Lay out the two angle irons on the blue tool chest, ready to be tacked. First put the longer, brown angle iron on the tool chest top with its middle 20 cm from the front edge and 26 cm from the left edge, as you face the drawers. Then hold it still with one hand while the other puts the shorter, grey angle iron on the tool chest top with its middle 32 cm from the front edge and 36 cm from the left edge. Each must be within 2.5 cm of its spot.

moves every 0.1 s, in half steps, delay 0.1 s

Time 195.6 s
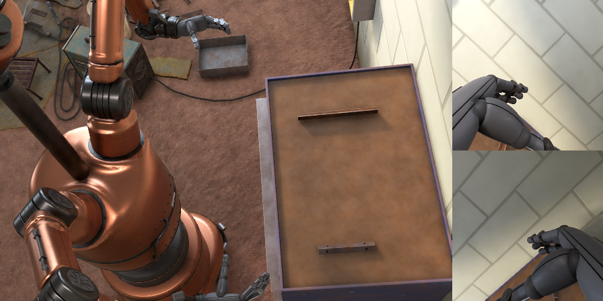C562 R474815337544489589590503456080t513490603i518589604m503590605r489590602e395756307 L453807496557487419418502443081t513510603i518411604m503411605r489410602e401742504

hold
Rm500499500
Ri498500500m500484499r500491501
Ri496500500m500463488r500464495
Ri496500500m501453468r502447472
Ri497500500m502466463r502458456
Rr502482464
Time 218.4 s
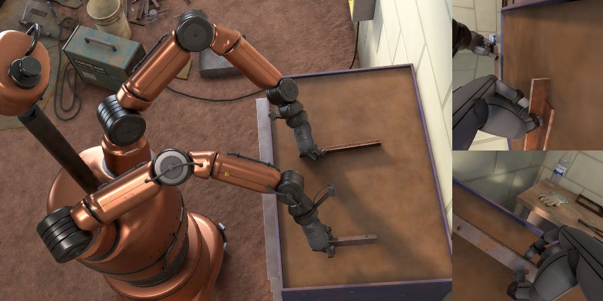C562 R527871368546589504509500400012t514521591i515553592m505537554r491535548e428818404 L521877436555583492504507600000t512468604i517457605m503456604r489461602e445790488

R536498584501466496500r500501499
R536506580500468498500t500505498i501493497m500501499
R533512572500470498500t500505497
R527512565500474500500 Lt504490497
R524518555500478500500
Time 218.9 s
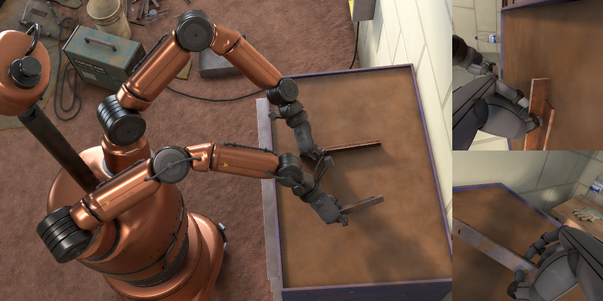C562 R536870390548586518537499407012t514521592i515553592m505538553r491536547e428819405 L521877436555583492504507600000t512468604i517457605m503456604r489461602e445790488

R520526542500484500500
R512532525502490500500
R505534507
R502530502
R502522500
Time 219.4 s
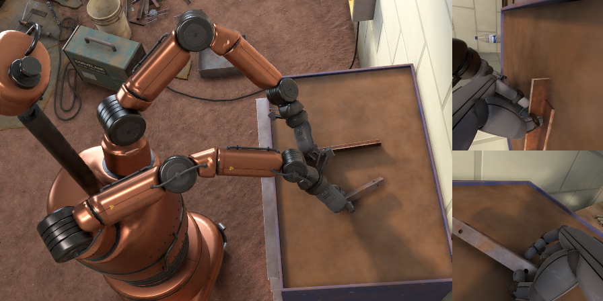C562 R540877399545586525549500413012t514521592i515554592m505538553r491536547e430826401 L521877436555583492504507600000t512468604i517457605m503456604r489461602e445790488

hold
hold
R502502498500494500500
R502502498500488500500 Li500506498m500502499
R502502500500486500500
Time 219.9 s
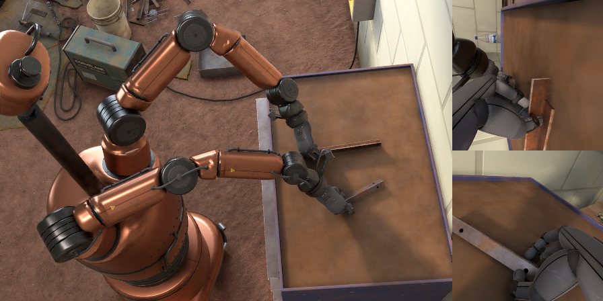C562 R540879399544586526550500414012t515522591i515554592m505538553r491536547e431827401 L521877436555583492504507600000t512468604i517457606m503456604r489461602e445790488

R502502500500488500500
hold
R502502500500498500500
hold
hold
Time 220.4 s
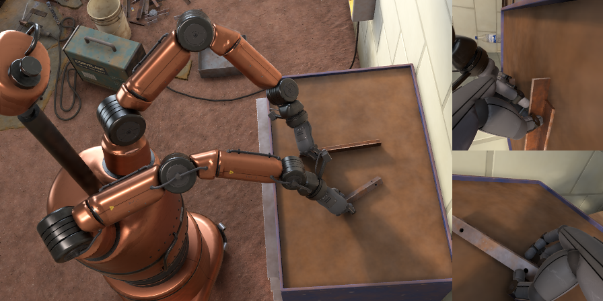C562 R540879399542586529557500418012t515522591i515554592m505538553r491536547e430824402 L521877436555583492504507600000t512468604i518457606m503457604r489461602e445790488

R500504500t499503498i501496498
Rt500501500i500499500
Rt500498500i500502500
Rt499495501i499504500
Rt498490500i498513499m500499502r500499502
Rt497482506i498526506m500499505r500498505
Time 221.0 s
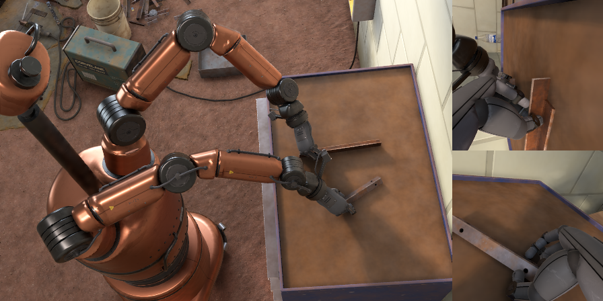C562 R540879399542586529557500418015t515519591i514556592m505538553r491536547e430823402 L521877436555583492504507600000t512468604i518457606m503457604r489461602e445790488

Rt497472511i498537509m500498506r500498505
Rt496468506i500531507m500499506r500499505
Rt496475500i502518502m500500504r500500504
Rt493483496i501500501r500500503
Rt493494498i500495503m500500502
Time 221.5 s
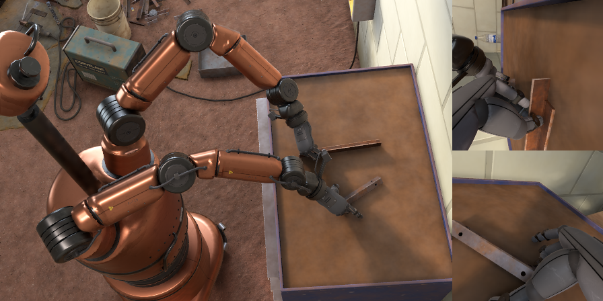C562 R540878399543585530557500418069t518484600i514596601m505536561r492534554e430822402 L521877436555583492504507600000t512468604i518457606m503457604r489461602e445790488

R502514502t495501500i499493503m500500501
Rt495506501i498491503
Rt496507502i498491503
Rt496507503i498490503r500500502
Rt495508504i498489504
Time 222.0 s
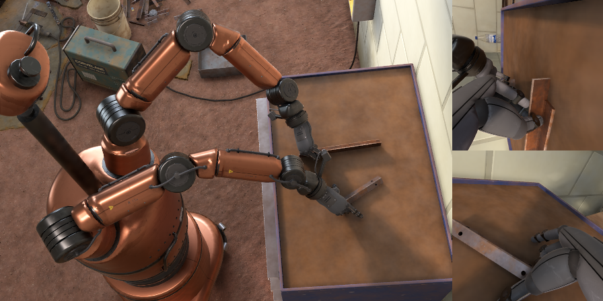C562 R540878399543586529557499418069t515483599i514595601m505536562r492534555e430823402 L521877436555583492504507600000t512468604i518457606m503457604r489461602e445790488

R498508500t495508504i499488504
R495496497t495509504i499487504
R489484493500496502500t495509503i499487504
R477478493500488502500t496508502i499490502r500500499e482446517
R465482495502480502500t500502500i500502500
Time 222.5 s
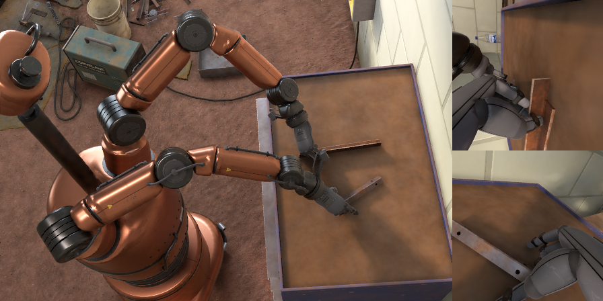C562 R538876399541586530559500419054t510493604i512582606m505536562r492534556e429819403 L521877436555583492504507600000t512468604i518457606m503457604r489461602e445790488

R455492496502474502500t502497499i500508498
R452500501500470502500t503495499
R454504501501470504500
R458504502501472504500
R464502501502476502500
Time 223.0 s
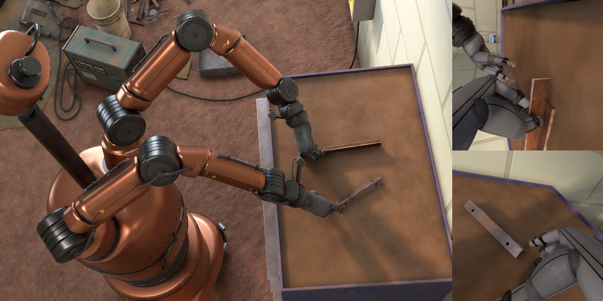C562 R525874399531586540577502436060t513490603i512588604m505536562r492534556e425797398 L521877436555583492504507600000t512468604i518457606m503457604r489461602e445790488

R470502500502480502500
R476500499500484502500i501501500
R486500500500490502500
R494500501
R500502500i500501500
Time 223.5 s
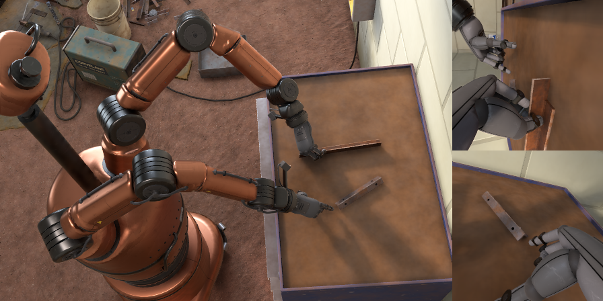C562 R518874399524586545586502448060t513489603i513588604m505536562r492534556e425788384 L521877436555583492504507600000t512468604i518457606m503457604r489461602e445790488

hold
R502502500500500500500
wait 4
R504502499
hold
Lt505490497i499507497r500502499
hold
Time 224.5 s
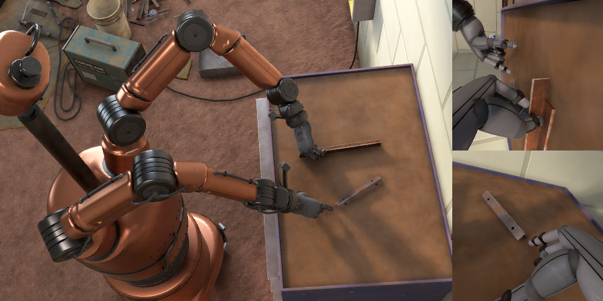C562 R518874399524586545586502448060t513489603i513588604m505536562r492534556e425788384 L521877436555583492504507600000t512468604i518457606m503457604r489461601e445790488

hold
hold
hold
hold
hold
hold
hold
hold
hold
hold
hold
hold
hold
hold
hold
Lm501502498r501501500
hold
hold
hold
hold
hold
hold
hold
Lm500501500
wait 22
Lm500502499r500502499
hold
hold
hold
hold
hold
hold
hold
hold
hold
R509504505
R515508508
R522508511
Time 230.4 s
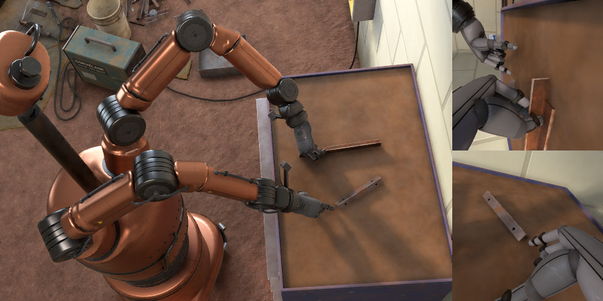C562 R519875400524586545586502448060t513489603i513588604m505536562r492534555e425788384 L521877436555583492504507600000t512468604i518457605m504457604r489462601e445790488

R526506512
R531502518
R535502521
R540500523
R542500524
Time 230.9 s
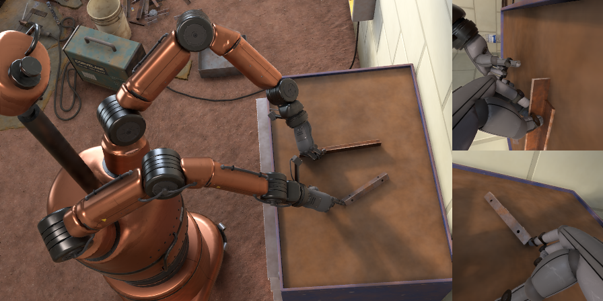C562 R526876403524586545586503448060t513489603i513588604m505536562r492534556e428796388 L521877436555583492504507600000t512468604i518457605m504457604r489462601e445790488

R542500524
R540502523
R535502519
R531500518
R526500514
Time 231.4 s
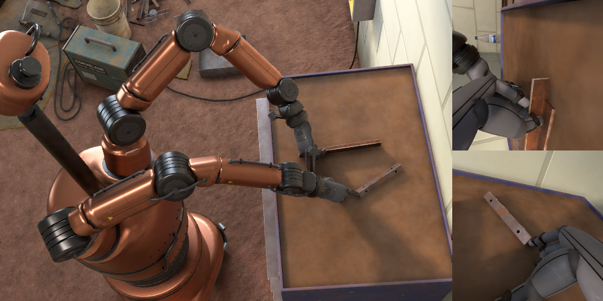C562 R537876410524586545586503448060t513489603i513588604m505536562r492534555e432809392 L521877436555583492504507600000t512468604i518457605m504457604r489462601e445790488

R522502513
R520500511
R516500510 Lr501503499
hold
hold
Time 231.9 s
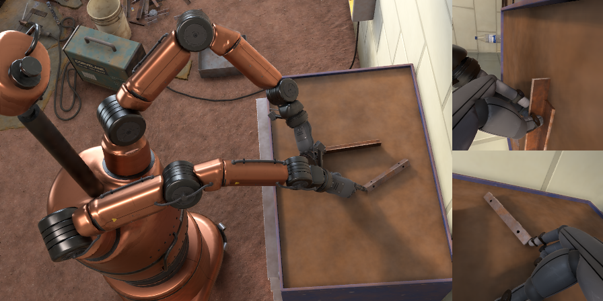C562 R542876413524586545586503448060t513489603i513588604m505536562r492534555e434820392 L521877436555583492504507600000t512468604i518457605m504457604r489462602e445790488

hold
hold
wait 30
R491494493 L500506502t503495499i499503499m500501500r501502499
R477486483 L500500502t500501500i500501500m500501500r500501500
R462476473 L500498502t500502500i500498500m500498500r500498500
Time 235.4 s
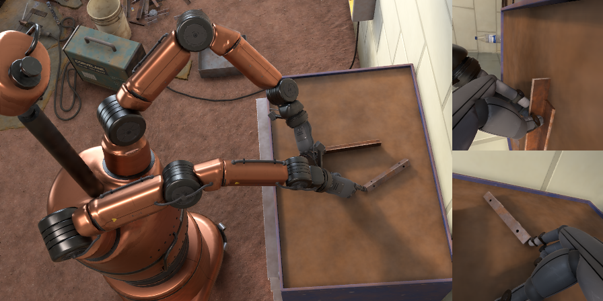C562 R541875413524586545586503448060t513489603i513588604m505536562r492534556e434818392 L521877436555583492504507600000t513468604i518457606m504457604r490462602e445790488

R449468465 L500496500t500504500i500496500m500495500r499495500
R437462456 L500492500t500510500i500485500m500489501r500484500
R430458449 L500488498t500521500i500476499m500479501r499474501
R428458448 L498478498t500516500m500482501r500480501
R430460449 L496464501m499488501r501489500
